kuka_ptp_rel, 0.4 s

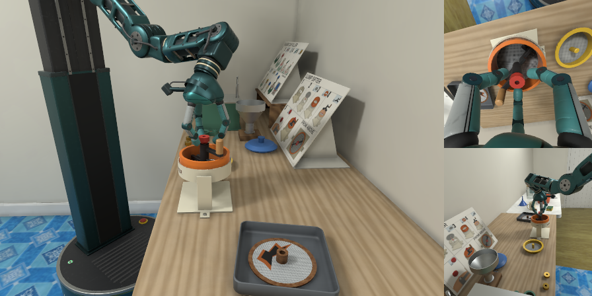R joints -4 42 56 -40 -100 -92, 596 -29 173, -1 0 -100, 2 100 0, 39, tips 0 -28 152, 24 14 152, -25 14 153. Torso joints 755. Base. Camera 1068 -532 412, -59 72 -36, 77 63 0

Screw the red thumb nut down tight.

PTP_REL {A1 2.27, A2 -9.70, A3 18.24, A4 12.80, A5 18.85, A6 -41.55}
GRIP(34.0)
SET_thumb({thumb_x 0.0, thumb_y 2.4, thumb_z 1.0})
SET_index({index_x -2.7, index_y -1.8, index_z 0.9})
SET_middle({middle_x 3.9, middle_y -2.3, middle_z -0.2})
